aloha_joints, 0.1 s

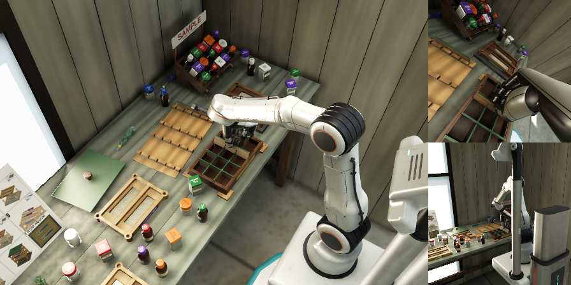R joints 11 12 113 -53 64 81, 544 -184 77, -1 14 -99, 3 -99 -14, 0, tips 21 57 176, 32 77 178, 8 76 178, -14 61 80, -31 60 72. Torso joints 447. Base. Camera 60 653 1288, 35 -52 -78, -83 -55 -1
[0.190, 0.206, 1.968, -0.924, 1.121, 1.410, 0.00, 0.021, 0.057, 0.176, 0.032, 0.077, 0.178, 0.008, 0.076, 0.178, -0.014, 0.061, 0.080, -0.031, 0.060, 0.072, 0.447, 0.000, 0.000, 0.000]

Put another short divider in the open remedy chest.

[0.160, 0.206, 1.983, -0.992, 1.137, 1.475, 0.00, 0.022, 0.084, 0.165, 0.029, 0.060, 0.171, 0.008, 0.063, 0.170, -0.014, 0.061, 0.080, -0.031, 0.060, 0.072, 0.447, 0.000, 0.000, 0.000]
